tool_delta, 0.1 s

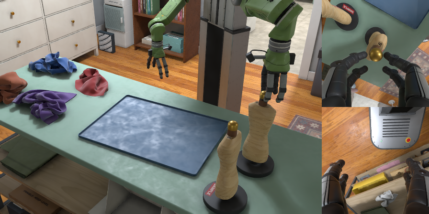R -28 904 1863, 0 100 0, 50 0 -86, 126, tips 18 -74 147, 18 74 147, -18 74 147, -18 -74 147. L 333 561 986, 0 100 0, 8 0 100, 34, tips 18 25 147, 18 -25 147, -18 -25 147, -18 25 147. Base. Camera 1627, -1 52 85, 100 1 0

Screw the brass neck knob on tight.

R500500500500500500500t500500500r500500500 L503509500500500443500t500500500i500500500m500500500r500500500 B500500500
